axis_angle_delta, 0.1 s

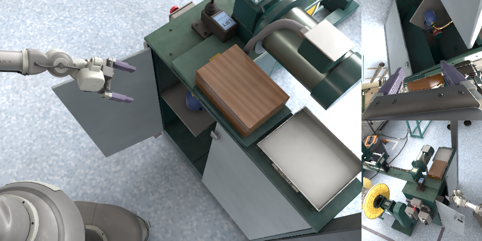R 501 -211 430, 14 -77 -62, 99 8 12, 94. Camera 31 -438 1316, 38 5 -92, 12 -99 0

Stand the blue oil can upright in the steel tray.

position: -0.1 -3.6 -3.4; rotation: -0.44 0.06 0.90 12.8
